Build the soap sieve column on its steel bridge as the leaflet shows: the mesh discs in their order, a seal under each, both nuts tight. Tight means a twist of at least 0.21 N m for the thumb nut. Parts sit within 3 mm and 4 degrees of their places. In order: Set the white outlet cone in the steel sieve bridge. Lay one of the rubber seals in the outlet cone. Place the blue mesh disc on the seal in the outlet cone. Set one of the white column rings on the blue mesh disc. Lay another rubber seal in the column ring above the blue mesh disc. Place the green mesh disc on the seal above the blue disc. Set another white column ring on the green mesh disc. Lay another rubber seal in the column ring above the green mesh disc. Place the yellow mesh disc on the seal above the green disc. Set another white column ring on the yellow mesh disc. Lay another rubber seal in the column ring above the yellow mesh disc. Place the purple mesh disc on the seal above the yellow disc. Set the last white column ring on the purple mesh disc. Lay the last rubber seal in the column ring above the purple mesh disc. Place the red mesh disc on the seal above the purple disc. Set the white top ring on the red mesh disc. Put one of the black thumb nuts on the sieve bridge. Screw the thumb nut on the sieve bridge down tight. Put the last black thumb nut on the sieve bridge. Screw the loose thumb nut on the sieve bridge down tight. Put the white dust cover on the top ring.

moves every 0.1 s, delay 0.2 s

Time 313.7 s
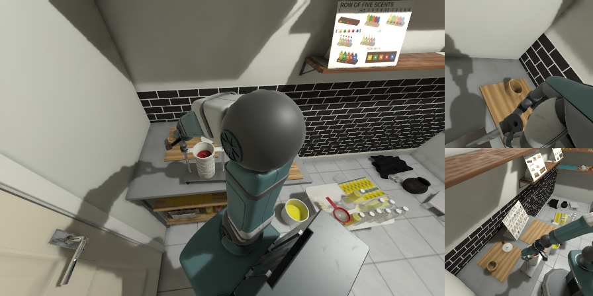C549 R450635365500600500445500584015t514526624i516566625m507545569e509533281 E461549

Rt500495500i500505500
Rt494497500i506503500
Rt485502500i513498500
Rt481507500i517493500
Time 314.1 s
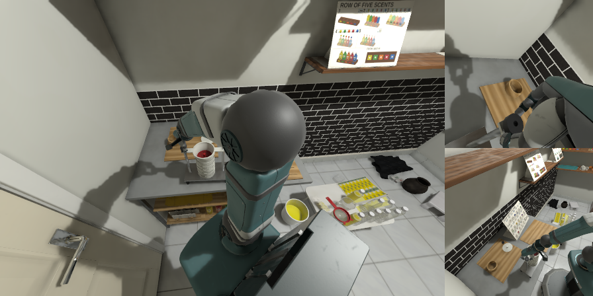C549 R450634365500600500445500584021t516522624i515571625m507545569e509533281 E461549

Rt485510500i513491500
Rt495510500i506490499
Rt505512499i497488498
Rt510513499i492487497
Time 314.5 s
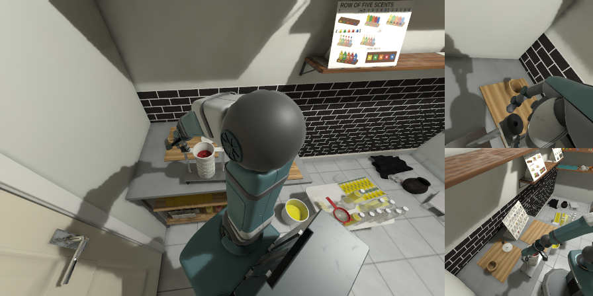C549 R450634365500600500445500584012t497528624i533564625m506545569e509533281 E461549

Rt511508500
Rt511507500i494492497
Rt512507499i494492497
Rt513508498i493492496
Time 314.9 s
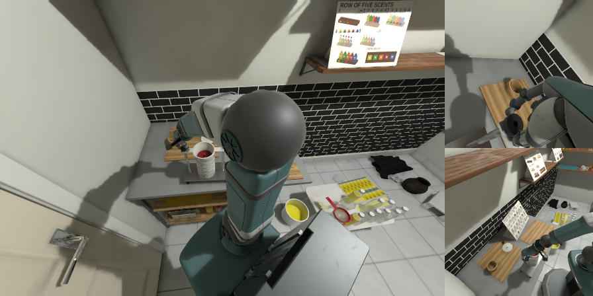C549 R450634365500600500445500584005t499532624i530560625m506545569e509533281 E461549

Rt513508497i492492496
Rt514509497i492491496
Rt513511496i492490496
Rt512512496i493489496
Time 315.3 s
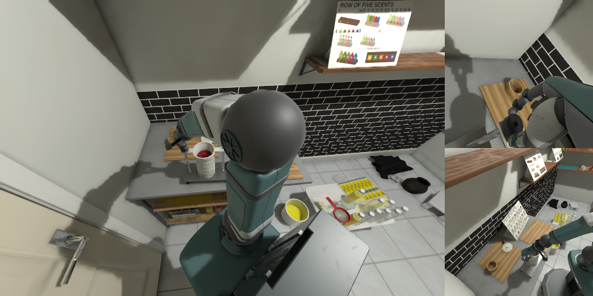C549 R450634365500600500445500584011t505528624i525564625m506545569e509533281 E461549

Rt511513496
Rt505499500i497501500
Rt502496500i499504500
Rt501495500i499505500
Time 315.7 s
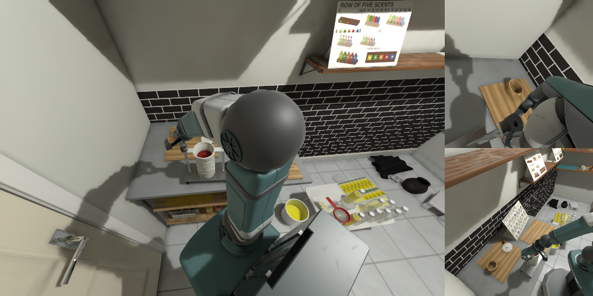C549 R450635365500600500445500584015t515526624i515566625m507545569e509533281 E461549

Rt496496500i503504500
Rt489500500i511500500
Rt483505500i517495500
Rt483509500i516491500
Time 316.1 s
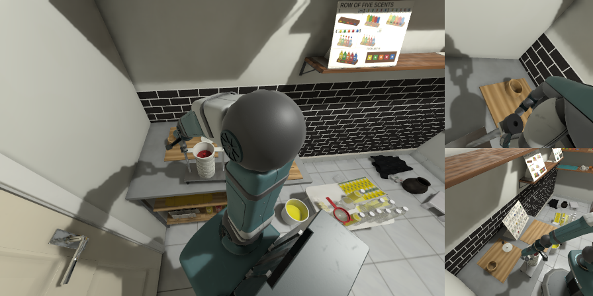C549 R450634365500600500445500584022t515521624i516571625m507545569e509533281 E461549

Rt490510500i508491500
Rt501512500i500489499
Rt509513499i494487497
Rt511512498i493487496
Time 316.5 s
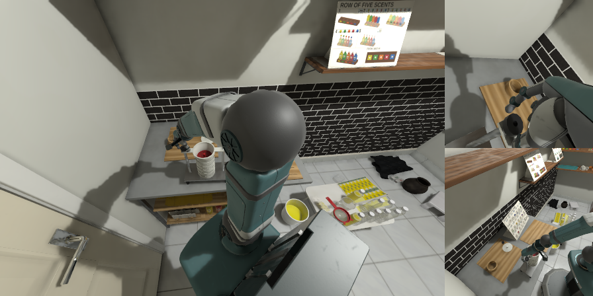C549 R450634365500600500445500584010t497529624i533563625m506545569e509533281 E461549

Rt511507499i494492497
Rt511506500i493492497
R500500500t512506499i492493496
Rt513507498i492493496
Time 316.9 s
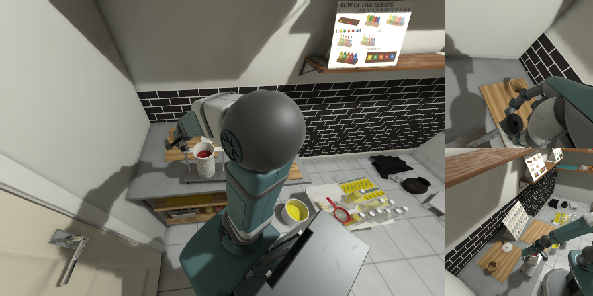C549 R450634365500600500445500584004t500533624i531559625m506545569e509533281 E461549

Rt514508497i492492496
Rt514510497i492491497
Rt513511497i493490497
Rt512513497i495489497
